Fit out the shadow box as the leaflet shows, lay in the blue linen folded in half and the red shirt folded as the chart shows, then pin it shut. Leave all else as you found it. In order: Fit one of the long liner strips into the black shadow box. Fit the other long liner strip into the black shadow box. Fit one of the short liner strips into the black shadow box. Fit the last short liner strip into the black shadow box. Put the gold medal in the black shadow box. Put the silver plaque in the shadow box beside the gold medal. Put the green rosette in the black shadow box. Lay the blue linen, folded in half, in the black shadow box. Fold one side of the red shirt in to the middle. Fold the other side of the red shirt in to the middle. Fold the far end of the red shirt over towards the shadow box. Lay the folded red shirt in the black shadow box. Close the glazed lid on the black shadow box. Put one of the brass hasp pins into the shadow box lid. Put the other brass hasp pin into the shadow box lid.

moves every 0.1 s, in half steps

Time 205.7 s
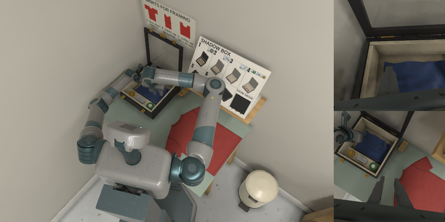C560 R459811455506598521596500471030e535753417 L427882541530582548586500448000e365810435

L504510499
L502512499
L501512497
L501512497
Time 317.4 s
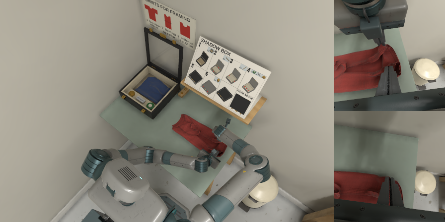C560 R561879407520594529577504437004e573769321 L546877381544573553577500436002e437847368

R486458509506496504500 L483456513501502497500e491492527
R485460510506496504500 L485458512501502497500e492490524
R486466508505496502500 L486464509e494494519
R491478504505498502500 L489474506
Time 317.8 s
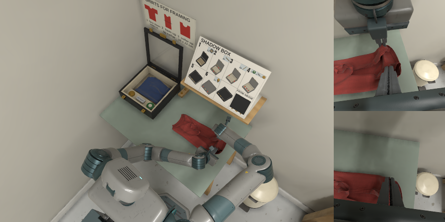C560 R559872409517593533579507439004e575765320 L544870383546572552576499435002e435845372

hold
hold
hold
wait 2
L497500499499500498500
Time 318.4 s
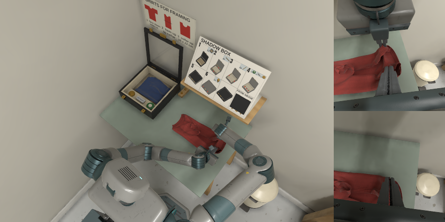C560 R559872409516593534579509439004e576765319 L543870384545572553576499435002e436845373

hold
hold
L497498499
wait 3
R489488506 L489488504499502498500
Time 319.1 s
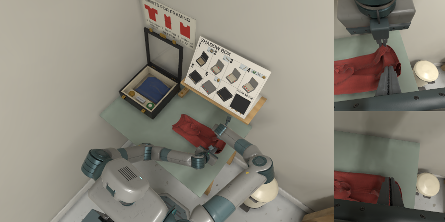C560 R559872409516593534579509439004e576765319 L543870383546572552576498435002e435845373

R483480511502500499500 L481478512499504496500
R474472516504500499500 L473470519498506494500
R472470517504498499500 L470466522498508494500
R470468518504498499500 L468462523497508493500
